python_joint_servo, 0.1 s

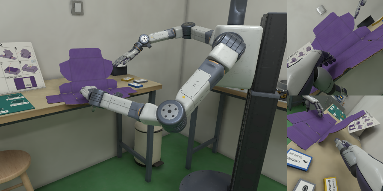R joints 104 42 -116 80 -54 37 147, 661 -177 912, 6 8 -99, 59 80 10, 30, tips 56 104 74, 27 144 97, 5 153 102, -17 145 97, -40 123 85. L joints 31 38 -25 76 107 -37 -65, 683 237 815, 47 -44 -76, -56 52 -65, 81, tips 15 1 125, 21 -95 126, 4 -95 126, -12 -96 122, -28 -95 107. Torso joints 613. Camera 89 1115 1186, 32 -90 -31, -94 -34 3
right.servo_j([1.818, 0.736, -2.028, 1.390, -0.943, 0.645, 2.562])
right.gripper.move(0.030)
right.move_thumb(0.056, 0.104, 0.074)
right.move_index(0.027, 0.144, 0.097)
right.move_middle(0.005, 0.153, 0.102)
right.move_ring(-0.017, 0.145, 0.097)
right.move_little(-0.040, 0.123, 0.085)
left.servo_j([0.533, 0.667, -0.430, 1.331, 1.860, -0.641, -1.128])
left.gripper.move(0.081)
left.move_thumb(0.015, 0.001, 0.125)
left.move_index(0.021, -0.095, 0.126)
left.move_middle(0.004, -0.095, 0.126)
left.move_ring(-0.012, -0.096, 0.122)
left.move_little(-0.028, -0.095, 0.107)
torso.move(0.613)

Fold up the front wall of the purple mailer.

right.move_thumb(0.056, 0.104, 0.075)
right.move_index(0.027, 0.144, 0.096)
right.move_little(-0.040, 0.122, 0.085)
left.servo_j([0.526, 0.652, -0.416, 1.321, 1.869, -0.635, -1.153])
left.gripper.move(0.069)
left.move_thumb(0.015, -0.005, 0.126)
left.move_index(0.021, -0.090, 0.126)
left.move_middle(0.004, -0.092, 0.125)
left.move_ring(-0.012, -0.092, 0.122)
left.move_little(-0.028, -0.094, 0.107)
